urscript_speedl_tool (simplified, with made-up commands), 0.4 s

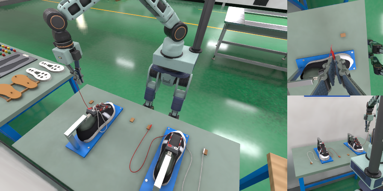R -315 453 559, 1 100 0, 36 -1 93, 4. Base. Camera 698, 1 71 71, 100 -2 0

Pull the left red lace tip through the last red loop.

speedl(in_tool([-0.110, -0.205, 0.087, 0.00, 0.01, 1.05]), a=5)
rq_move(255)
set_base([0.000, 0.000, 0.000])
